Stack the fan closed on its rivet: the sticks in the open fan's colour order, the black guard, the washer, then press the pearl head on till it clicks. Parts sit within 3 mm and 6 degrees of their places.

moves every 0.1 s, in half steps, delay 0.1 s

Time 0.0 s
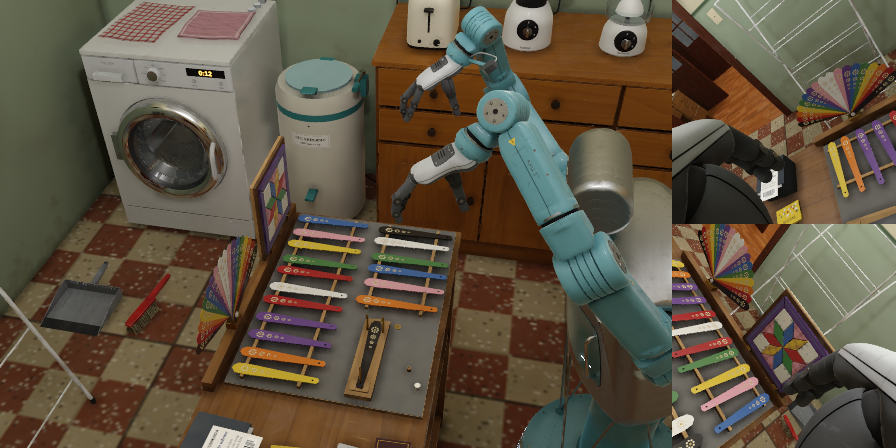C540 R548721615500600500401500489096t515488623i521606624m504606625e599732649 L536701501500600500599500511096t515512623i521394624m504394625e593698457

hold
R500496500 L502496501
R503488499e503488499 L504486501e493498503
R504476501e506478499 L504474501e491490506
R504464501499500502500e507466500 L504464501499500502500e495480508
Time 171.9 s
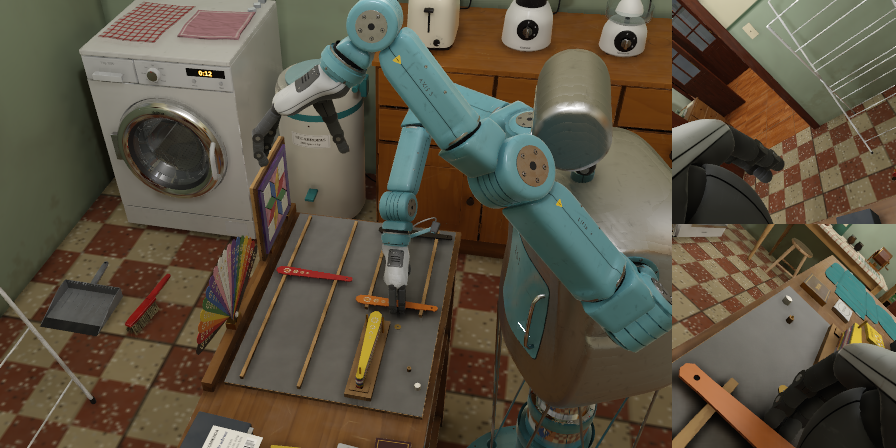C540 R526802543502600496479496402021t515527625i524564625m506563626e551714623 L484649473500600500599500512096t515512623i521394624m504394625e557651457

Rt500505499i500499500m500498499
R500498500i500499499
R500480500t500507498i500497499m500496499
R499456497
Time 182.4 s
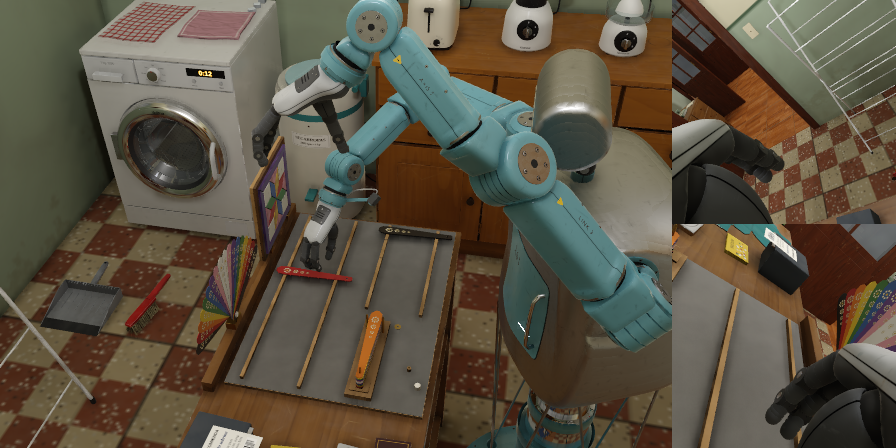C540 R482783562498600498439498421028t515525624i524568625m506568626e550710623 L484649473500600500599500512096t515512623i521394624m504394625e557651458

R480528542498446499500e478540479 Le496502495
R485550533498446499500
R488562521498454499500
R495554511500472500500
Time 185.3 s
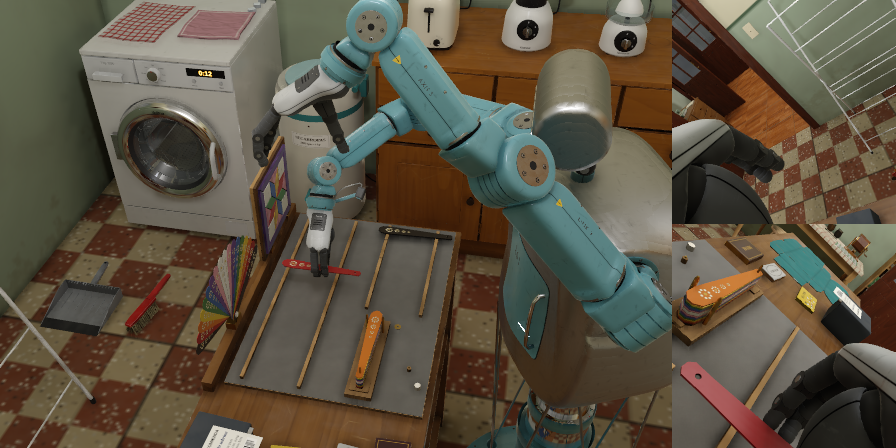C540 R485786556501600497474497403019t515529624i524562625m507562625e544717618 L484649473500600500599500512096t515512623i521394624m504394625e557651457

R527496441500546500500e497476501
R525496447500548500500e495486497
R523496450500548500500 Le500500500
R521496454502550501500
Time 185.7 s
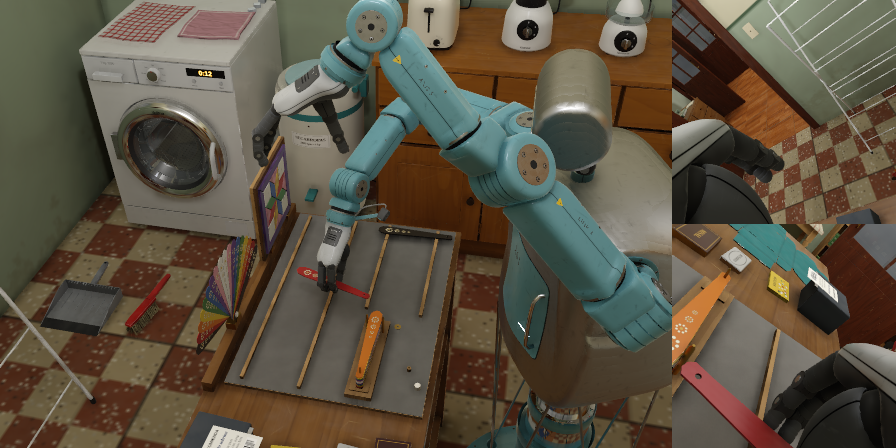C540 R490785543499600498447498415019t515529624i524562625m507562625e544713618 L484649473500600500599500512096t515512623i521394624m504394625e557651458

R520496451502558501500
R522494445501566503500
R522494441501570503500
R523494439502570504500
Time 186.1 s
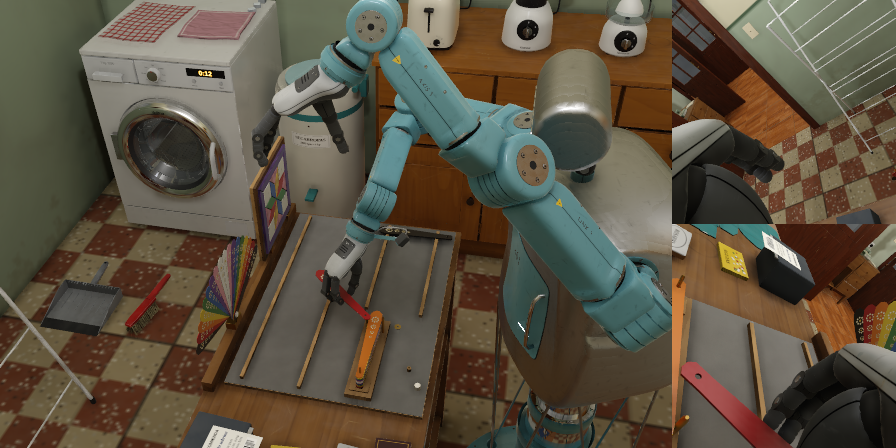C540 R495784532498600500418498443019t515529624i524562625m507562625e540719613 L484649473500600500599500512096t515512623i521394624m504394625e557651457

R525494437502572504500e437544399
R527494434502572504500e439542378
R531494427502568501500e449544363
R532496425502560501500e465542360
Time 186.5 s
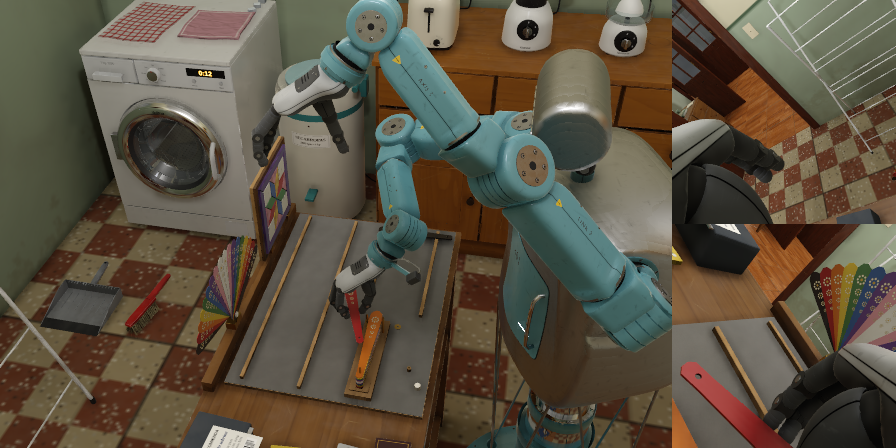C540 R500783519496600502400496491019t515529624i524562625m507562625e528728594 L484649473500600500599500512096t515512623i521394624m504394625e557651457

R528500439503540499500
R520504458503520499500
R510504481502508501500
R504502493
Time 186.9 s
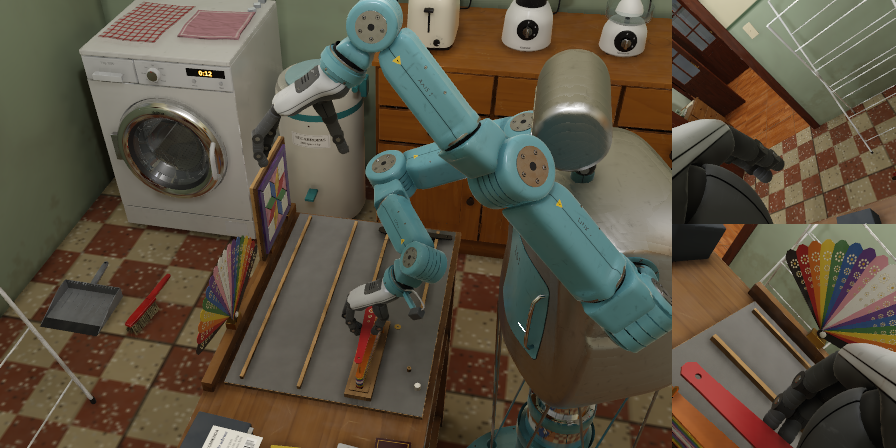C540 R506783506497600504402496521019t515529624i524562625m507562625e523735571 L484649473500600500599500512096t515512623i521394624m504394625e557651457

R501502498
hold
hold
hold
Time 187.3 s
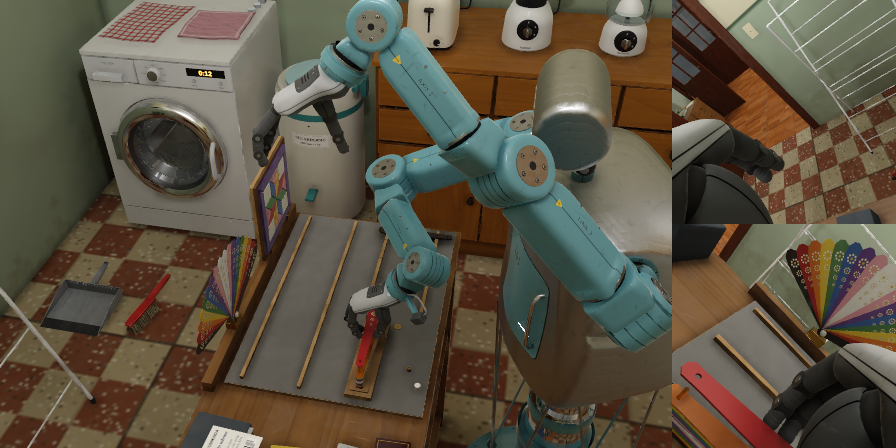C540 R507783505496600504403496522019t515529624i524562625m507562625e523736569 L484649473500600500599500512096t515512623i521394624m504394625e557651457

R497508501500498500500
R497518501500496500500
R499520502
R500516500
R500510500
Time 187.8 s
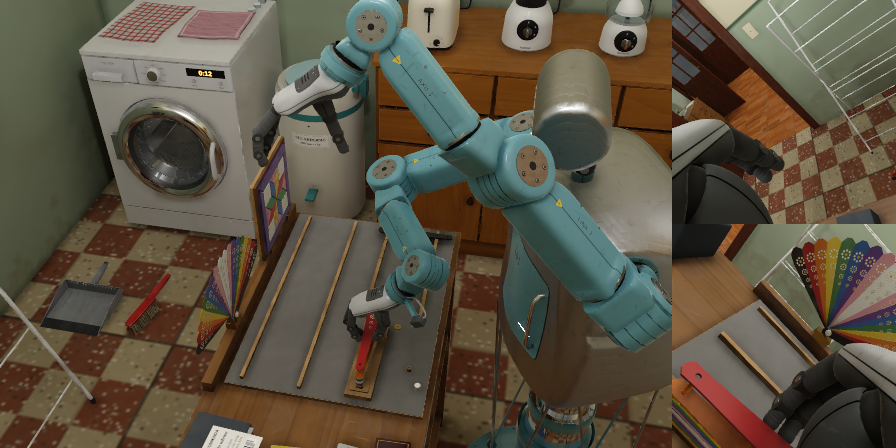C540 R506786505496600504402496521019t515529624i524562625m507562625e523737570 L484649473500600500599500512096t515512623i521394624m504394625e557651457

hold
hold
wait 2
R498498499
hold
